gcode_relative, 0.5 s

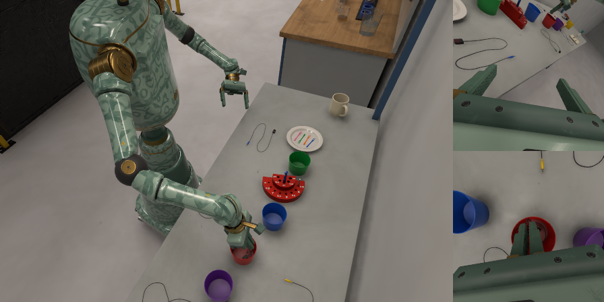R 476 -574 95, 37 -6 -93, -16 -99 0, 6. L 393 102 118, 16 -90 -40, -89 -30 34, 110. Base. Camera 450 -994 1033, -6 66 -75, 100 7 -2

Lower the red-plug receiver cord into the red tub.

T1 G91 G1 X-24.6 Y4.3 Z-38.9 A0.0 B2.0 C-0.3 S0.3
